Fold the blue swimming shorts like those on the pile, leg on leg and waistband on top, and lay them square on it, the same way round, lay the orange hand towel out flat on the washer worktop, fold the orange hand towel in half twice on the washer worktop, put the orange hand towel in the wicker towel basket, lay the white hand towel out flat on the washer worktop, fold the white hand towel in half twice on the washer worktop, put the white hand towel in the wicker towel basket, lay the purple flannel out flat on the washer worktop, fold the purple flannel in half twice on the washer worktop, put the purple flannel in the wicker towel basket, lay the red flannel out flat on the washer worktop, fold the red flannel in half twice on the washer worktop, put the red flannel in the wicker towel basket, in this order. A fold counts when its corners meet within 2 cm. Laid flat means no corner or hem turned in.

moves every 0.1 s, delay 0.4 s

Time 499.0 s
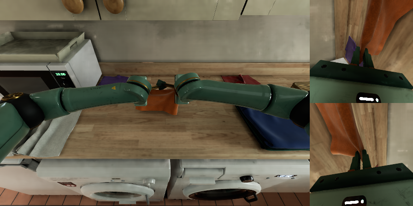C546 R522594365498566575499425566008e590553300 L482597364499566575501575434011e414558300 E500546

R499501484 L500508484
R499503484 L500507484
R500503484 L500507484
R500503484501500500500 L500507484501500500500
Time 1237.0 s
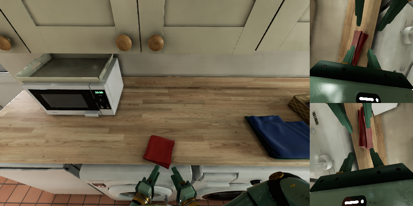C546 R519661298466528590500405530049e587599268 L501661299544522587500597475038e416610244 E500546

L505499508501497500497
L504499505501498500500
L503499503502498501482
L501500501502499501500
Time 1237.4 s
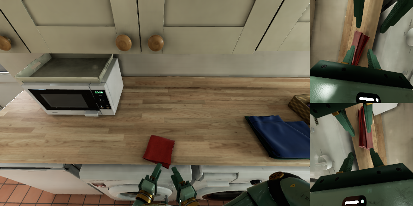C546 R519661298466528590500405530049e587599268 L503661303541522589500597476038e421611244 E500546

L501500500502500500500
hold
hold
hold
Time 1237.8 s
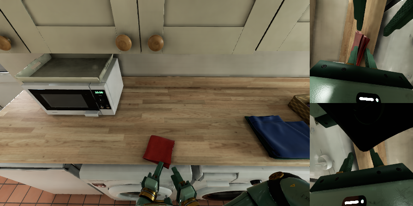C546 R519662298466528590500405530049e587599268 L505661305538520590500598479020e424612244 E500546

L500500499500500500496
L500500499500500500490
L500501498
L500501498500500500496
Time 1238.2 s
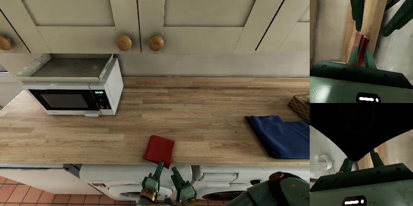C546 R519662298466528590500405530049e587599268 L505661305538519591500598480020e424612244 E500546

L500501499
L500501500
hold
L500501499
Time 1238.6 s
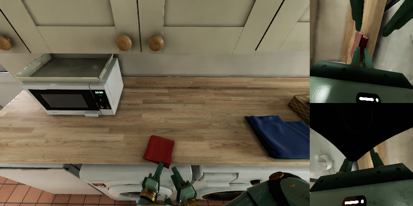C546 R519662298466528590500405530049e587599268 L505662304538519591500598480005e424612244 E500546

L500501499500500500490
hold
hold
hold
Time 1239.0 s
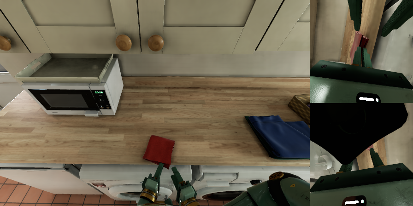C546 R519662298466528590500405530049e587599268 L505662304538519591500598480005e425612244 E500546

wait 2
L499499499
L499499497
L500499495
L501499494
L500499495
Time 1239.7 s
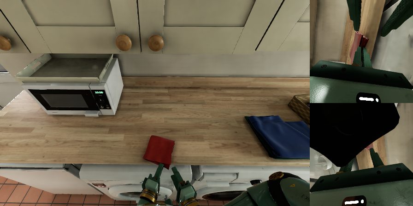C546 R519662298466528590500405530049e587599268 L505662304538518591500598480005e425612244 E500546

L500499495
L500499495e500500501
L500499496
L500499497
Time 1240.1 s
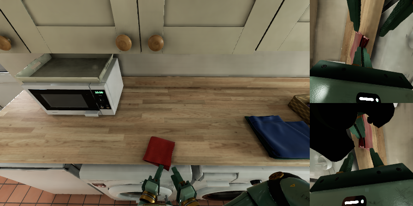C546 R519661298466528590500405530049e587599268 L505662302538519591500598480005e424612243 E500546

L500499498
hold
hold
hold
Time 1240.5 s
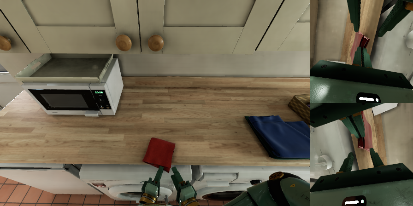C546 R519662298466528590500405530049e587599268 L505662300538519591500598480004e424612242 E500546

R498500501500499500500
R497501503501497501500
R495501505501495501500
R494501505501494501500
R494501505501494501500e500498503
R494500505502495502500e501499501 L500500499
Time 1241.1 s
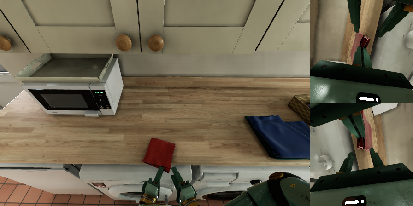C546 R518662298465528590499404530049e587599268 L505662300538519591500598480004e424612242 E500546

R494500506502496501500e498500502
R494500507502497501500
R494500508501498501500
R494500508501498500500
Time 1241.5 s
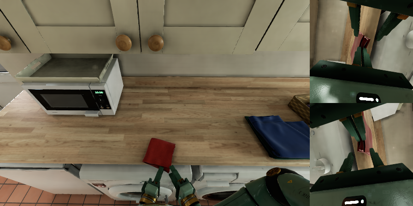C546 R516662300458525587499404528049e586598270 L505662300538519591500598480004e424612242 E500546

R494499508502498500500
R495499507
R497499506502499501500
R498499503502499501487
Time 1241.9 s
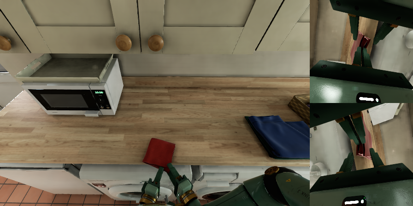C546 R514662303454523586500403525049e585598271 L505662300538519591500598480004e424612242 E500546

R498498500502499500500
R499497498502499500488
R500497497502500500500
R500499497
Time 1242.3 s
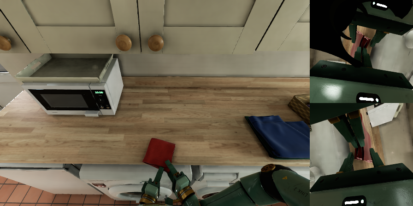C546 R511662306452520585500403522048e583598272 L505662300538519591500598480004e424612242 E500546

R500500498501500500500
hold
hold
hold
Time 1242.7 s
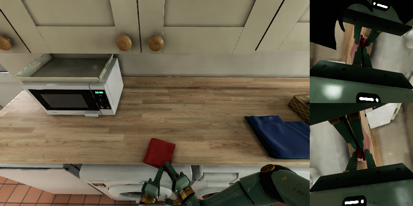C546 R511661306451518585500402520024e583598272 L505662300538519591500598480004e424612242 E500546

L500500501
hold
L501499502
L502500503
L502500503
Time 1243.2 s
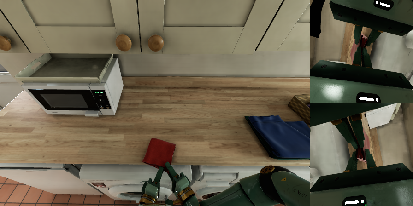C546 R511661305451517586500402519024e583598272 L505662300538519591500598480004e424612242 E500546

L502500502
L501500502
L501500502
hold
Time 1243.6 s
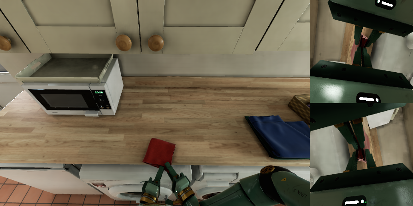C546 R511661305451517586500402519024e583598272 L505662301538518591500598480004e425612243 E500546

L500500501
hold
hold
hold
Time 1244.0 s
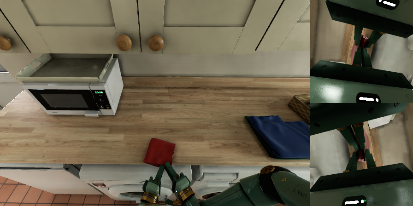C546 R511661305451517586500402519024e583598272 L506662302538519591500598480004e425612243 E500546

hold
L500500499
L499499498
L499499497
L498500497
L498500497
L499500497
L499500497
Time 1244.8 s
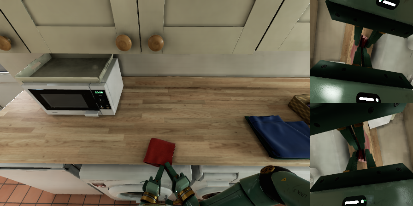C546 R511661305451517586500402519024e583598272 L506662301538519591500598480004e425612243 E500546

hold
L499499498
L499499498
hold
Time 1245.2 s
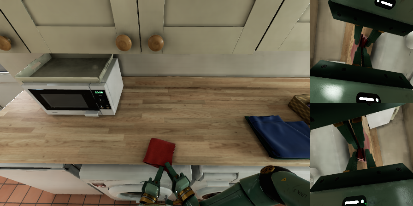C546 R511661305451517586500402519024e583598272 L505662300538519591500598480004e424612242 E500546

hold
hold
R500500500500500500497
hold
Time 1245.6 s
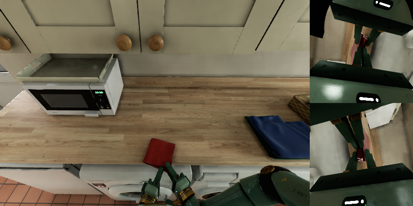C546 R511661305451517586500402519024e583598272 L505662299538519591500598480004e424612242 E500546

hold
hold
R500499500500500500497
hold
hold
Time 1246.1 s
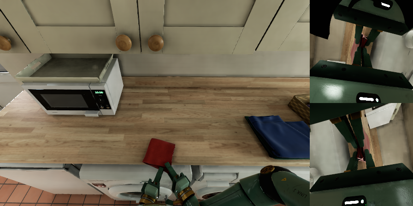C546 R511661305451517586500402519021e583598272 L505662299538519591500598480004e424612242 E500546

hold
hold
hold
hold
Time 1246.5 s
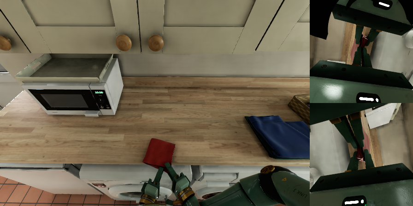C546 R511661305451517586500402519019e583598272 L505662299538518591500598480004e424612242 E500546

hold
R500500500500500500510
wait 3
R500500500500500500509
hold
R500501499
hold
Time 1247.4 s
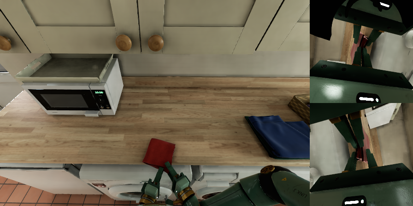C546 R511661305451517586500402519029e583598272 L505662299538519591500598480004e424612242 E500546

hold
hold
hold
hold
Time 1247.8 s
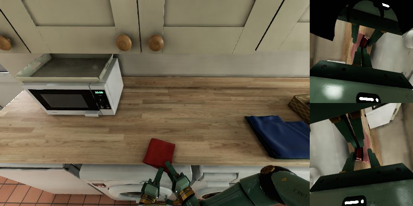C546 R511662305451517586500402519038e583598272 L505662299538519591500598480004e424612242 E500546

R500499500500500500495
R500498500500500500489
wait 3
R500500500500500500495
hold
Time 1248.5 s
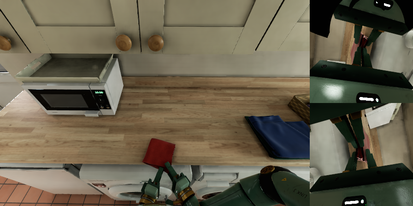C546 R511661305451517586500402519027e583598272 L505662299538519591500598480004e424612242 E500546

R499500499
hold
hold
hold
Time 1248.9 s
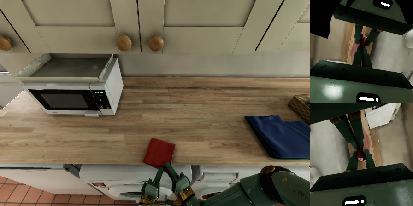C546 R511661305451517586500402519022e583598272 L505662299538519591500598480004e424612242 E500546

L500500499500500500520
hold
L500500500
hold
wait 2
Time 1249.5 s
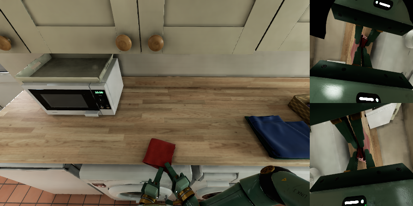C546 R511661305451517586500402519022e583599271 L505662299538519591500598480023e424612242 E500546

L499500498
L498500496501500500500
L498499495
L498499495
L498499494501500500497
L497499494
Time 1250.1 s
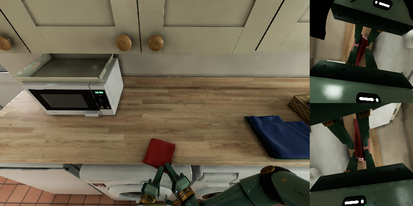C546 R511661305451517586500402519022e583599271 L504662299538518591500598480024e423612241 E500546

L497499495502500500500
L499500497
L500500498501500500479
L500500499502499500500
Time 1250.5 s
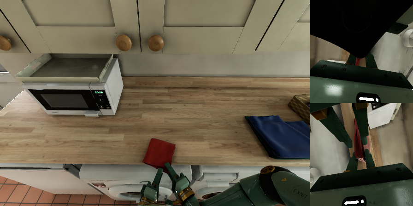C546 R511661305451517586500402519022e583599271 L504661297538517591500598481024e423612240 E500546

hold
L500499500501500500500
L500499500
hold
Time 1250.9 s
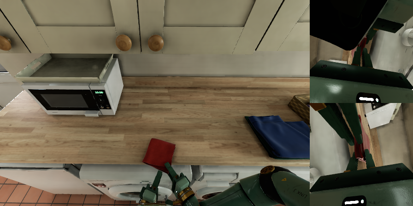C546 R511661305451517586500402519022e583599271 L503661295538515591500599483000e423612239 E500546

hold
L501500499
L502501499
L503502499
L503502500
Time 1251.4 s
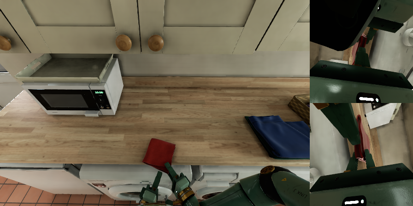C546 R511661305451517586500402519022e583599271 L503661295538514592500599485000e423612239 E500546

L503501500
L503500500
L503500501
L502500502
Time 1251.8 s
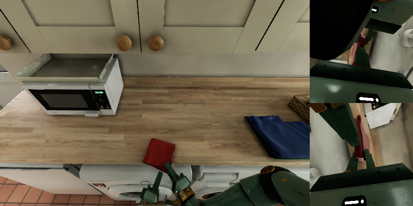C546 R511661305451517586500402519022e583599271 L504662295538514592500599485000e424613239 E500546

L502500503
L502500503
L502500503
L501500503
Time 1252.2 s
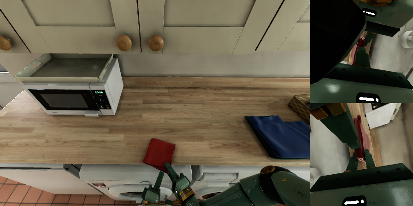C546 R511661305451517586500402519022e583599272 L505662296538514592500599485000e426613239 E500546

L501499503
L502499503
L502499503
L501499503
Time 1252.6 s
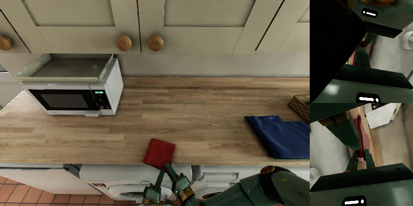C546 R511661305451517586500402519022e583599271 L506662297538514592500599485000e427613240 E500546

hold
L500499501
L500500501
hold
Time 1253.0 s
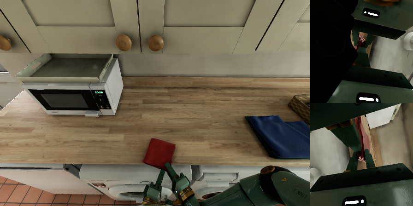C546 R511661305451517586500402519022e583599271 L507662298538514592500599485000e427613241 E500546

hold
hold
R500499499500500500495
hold
hold
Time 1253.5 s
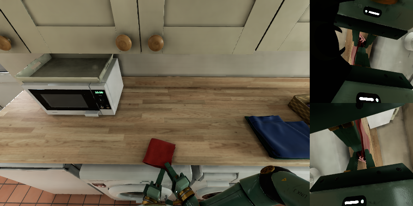C546 R511661305451517586500402519022e583599271 L507662299538514592500599485000e427613241 E500546

hold
R500500499500500500493
hold
hold
hold
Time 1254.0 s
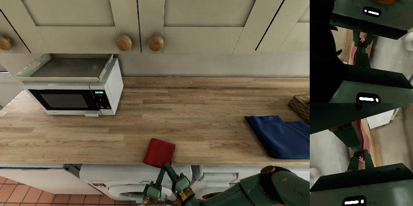C546 R511661305451517586500402519017e583598271 L507662299538514592500599485000e427613241 E500546

R500500499500500500494
R500500499500500500494
R500500499500500500495
R500500499500500500495
R500500499500500500495
